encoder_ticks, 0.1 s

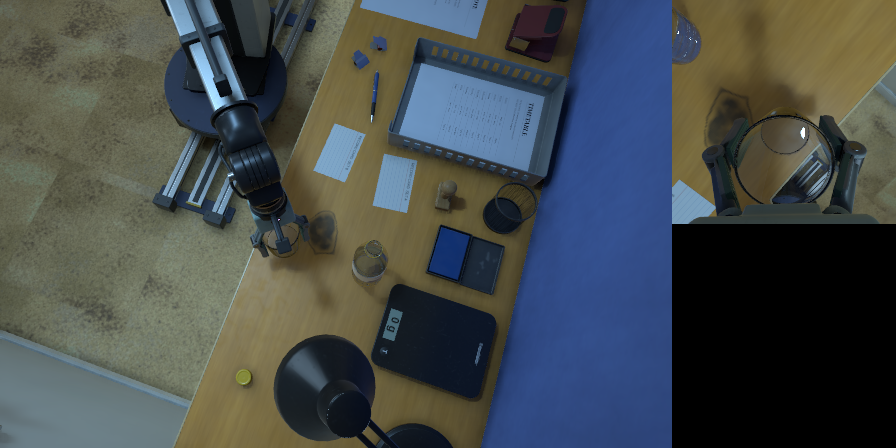R joints -27 87 109 118 0 -68 0, 727 350 804, 30 16 -94, 46 -89 0, 77. Torso joints 561. Base. Camera 982 476 1783, -30 -3 -95, -8 100 0
1737,3041,109,118,2050,1277,2049,77,561,0,0,2048

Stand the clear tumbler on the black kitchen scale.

1737,3059,109,117,2049,1260,2049,65,561,0,0,2048
